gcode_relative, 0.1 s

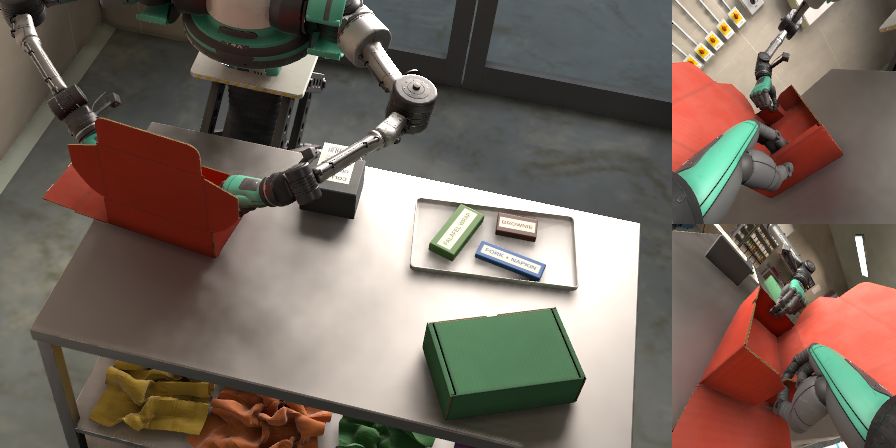R 530 -102 41, 33 27 -90, 29 88 37, 0, tips 18 37 106, 19 51 109, 7 45 62, -10 43 56, -22 42 51. L 532 128 59, -2 -29 -96, 10 95 -29, 4, tips 15 -41 123, 24 -60 125, 6 -60 124, -9 -41 58, -21 -41 52. Base. Camera 1796 601 1474, -67 -14 -73, -25 97 5

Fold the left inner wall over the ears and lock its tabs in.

T1 G91 G1 X0.0 Y0.0 Z0.0 A0.0 B0.0 C0.0 S0.3
T2 G91 G1 X-0.1 Y0.1 Z-3.7 A0.0 B0.0 C0.0 S0.0
